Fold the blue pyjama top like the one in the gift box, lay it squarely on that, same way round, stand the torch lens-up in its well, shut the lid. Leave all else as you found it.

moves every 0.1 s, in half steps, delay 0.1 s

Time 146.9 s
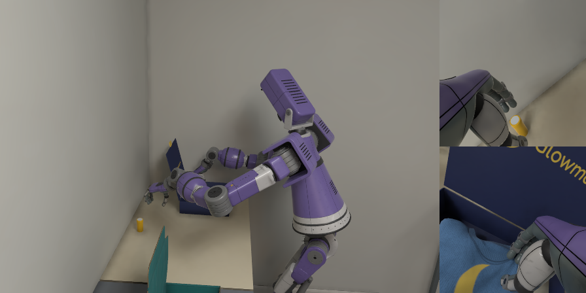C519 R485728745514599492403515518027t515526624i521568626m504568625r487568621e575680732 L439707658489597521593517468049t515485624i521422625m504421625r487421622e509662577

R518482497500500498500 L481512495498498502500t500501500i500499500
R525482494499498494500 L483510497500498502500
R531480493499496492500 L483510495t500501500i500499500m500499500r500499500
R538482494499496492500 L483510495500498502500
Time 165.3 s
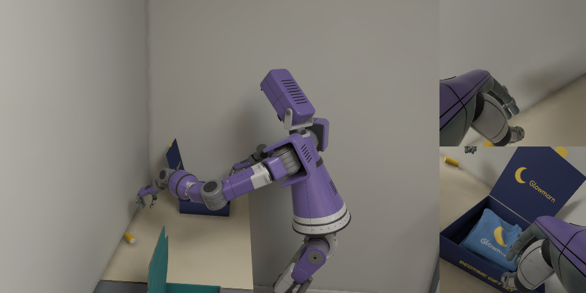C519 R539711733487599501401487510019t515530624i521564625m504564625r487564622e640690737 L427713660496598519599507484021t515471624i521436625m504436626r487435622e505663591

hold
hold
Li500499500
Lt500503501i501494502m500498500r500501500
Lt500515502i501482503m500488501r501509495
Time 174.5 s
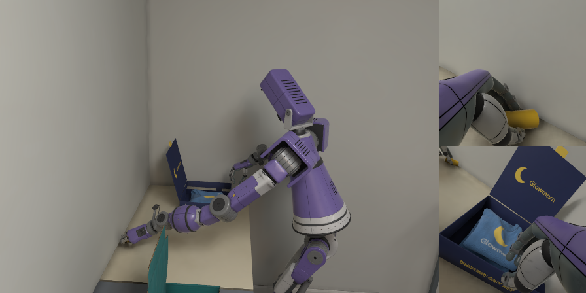C519 R539712733487599501401487510019t515530624i521564625m504564625r487564622e640690737 L410743634457571556579500562026t515473624i524431625m507431626r490459558e515681598

L504494499
L506490497
L506490499
L508490499
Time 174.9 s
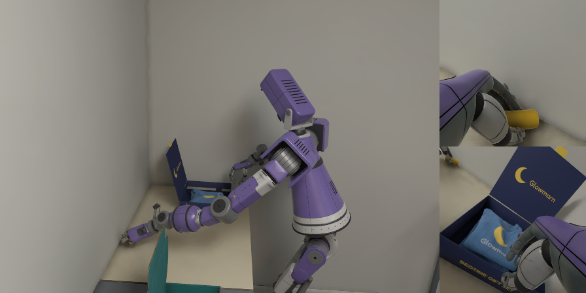C519 R539712733487599501401487510019t515530624i521564625m504564625r487564622e640690737 L411741634457571556579500562026t515473624i524432625m507431626r490458556e516682595

L508488501
L512490500e505498477
L514492502498502500500
L518492501496504499500
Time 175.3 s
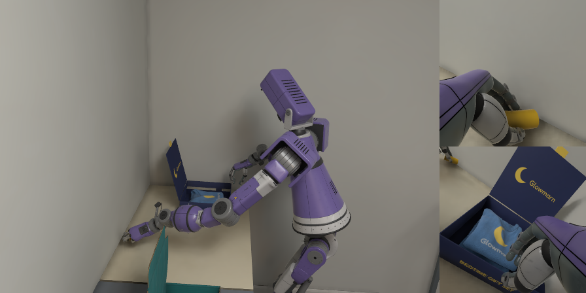C519 R539711733487599501401487510019t515530624i521564625m504564625r487564622e640690737 L413739634457571555579500561026t515473624i524432625m507431626r490458556e517682591

L525492504495506497500
L529490504495508495500
L531492505495510495500
L531494505493510495500
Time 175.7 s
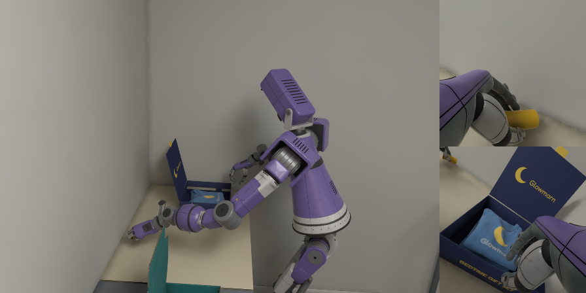C519 R539712733487599501401487510019t515530624i521564625m504564625r487564622e640690737 L418737635461574555581500558026t515473624i524432625m507431626r490458556e519682586

L531494505493510495500
L530492508493510495500
L527494504493508495500
L523494505495508497500
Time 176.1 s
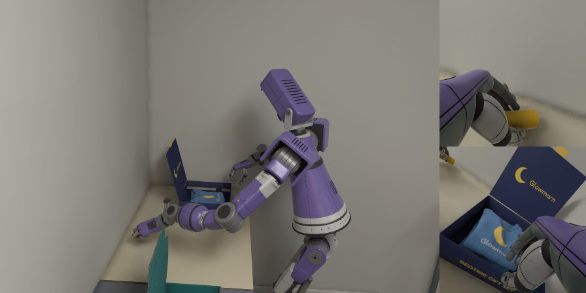C519 R539712733487599501401487510019t515530624i521564625m504564625r487564622e640690737 L426736636468578553585500552026t515473624i524432625m507431626r490458556e521681579

L517496503495506497500
L510500502
hold
hold
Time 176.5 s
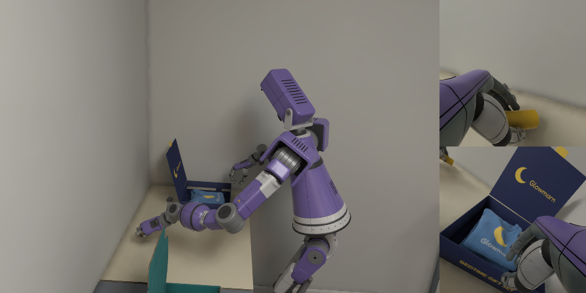C519 R539712733487599501401487510019t515530624i521564625m504564625r487564622e640690737 L428736637470580552587500550026t515473624i524432625m507431626r490458556e521681577

L500498500
hold
L500498500500502500500
L502498500498504498500
L504498501493504497500
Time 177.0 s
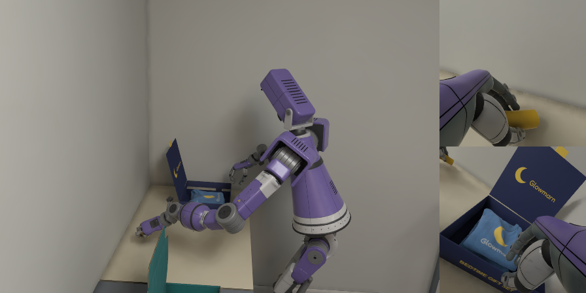C519 R539712733487599501401487510019t515530624i521564625m504564625r487564622e640690737 L428736636471580552587500549026t515473624i524432625m507431626r490458556e521680577

L509496505491506495500
L511494508489508494500
L514492510487510492500
L515492508485512492500
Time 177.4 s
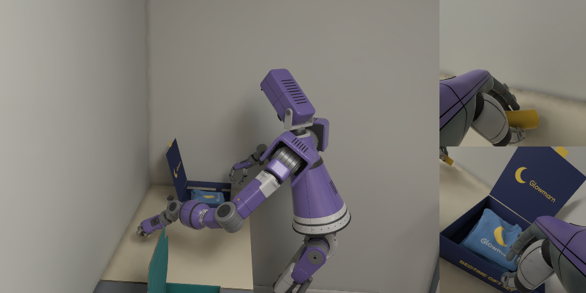C519 R539712733487599501401487510019t515530624i521564625m504564625r487564622e640690737 L430735637476584548589500545026t515473624i524432625m507431626r490458556e519678576

L518492509483514493500
L518492509480512491500
L518494511480514491500
L518492513480514491500
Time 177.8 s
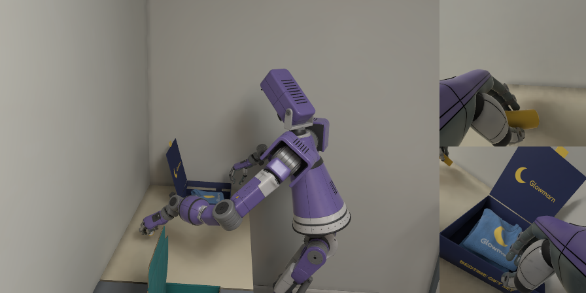C519 R539712733487599501401487510019t515530624i521564625m504564625r487564622e640690737 L434734639484590540593500538026t515473624i524432625m507431626r490458556e518676576

L520494511479514493500t500492498m499506498r499499499e484484504
L520492513479514493500
L520496511479514493500
L520496513481514495500
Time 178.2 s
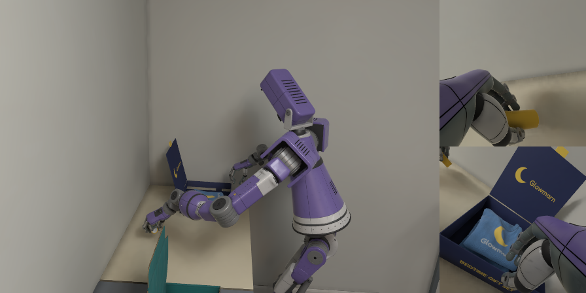C519 R539712733487599501401487510019t515530624i521564625m504564625r487564622e640690737 L438733641492596527596500528026t515473624i524432625m506432625r490457555e515673578

L520498513481514497500
L520500513481512497500
L521500515479512497500
L523500515479514497500
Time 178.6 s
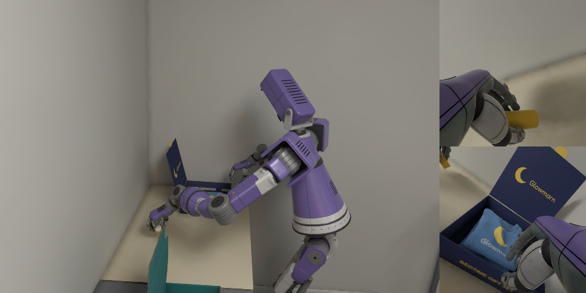C519 R539712733487599501401487510019t515530624i521564625m504564625r487564622e640690737 L443733643497599513598501518026t515473624i524432625m506432625r489457555e513673581

L523498517479514497500
L523500517477514497500
L523500517477514497500
L525500518477514497500
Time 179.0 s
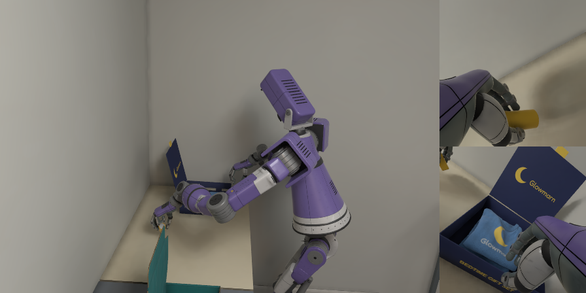C519 R539712733487599501401487510019t515530624i521564625m504564625r487564622e640690737 L448733645499600497600501508026t515473624i524432625m506432625r489457555e512673585

L525498518478514499500
L525500516478514499500
L525502516478514499500
L523500517480512499500
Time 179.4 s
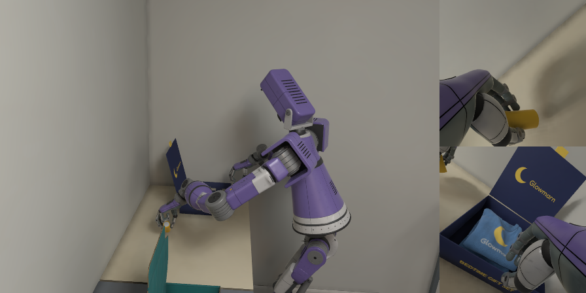C519 R539712733487599501401487510019t515530624i521564625m504564625r487564622e640690737 L453733648499598481600501498026t515473624i524432625m506432625r489457555e511673589

L523500517480512499500
L521502515480512501500
L520502513482512501500
L520500513482512501500
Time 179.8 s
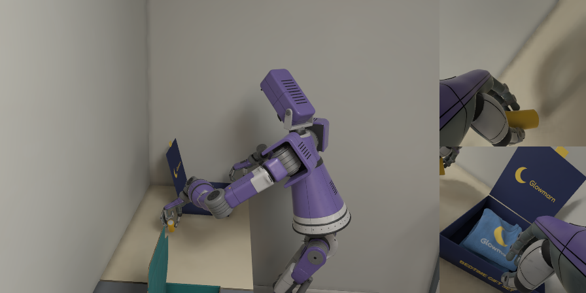C519 R539712733487599501401487510019t515530624i521564625m504564625r487564622e640690737 L458733651496594467599500489026t515473624i524432625m506432625r489457555e510674594

L518500511482510503500
L518502511482510503500e497496521
L518504509484510502500
L518504511484510502500
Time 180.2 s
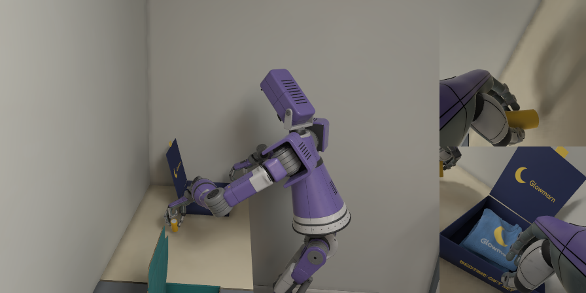C519 R539711733487599501401487510019t515530624i521564625m504564625r487564622e640690737 L461733653491589456598500481026t515473624i524432625m506432625r489457555e510673598

L520506511484510502500
L518504511484512504500
L518504511484512504500
L516506510486510504500
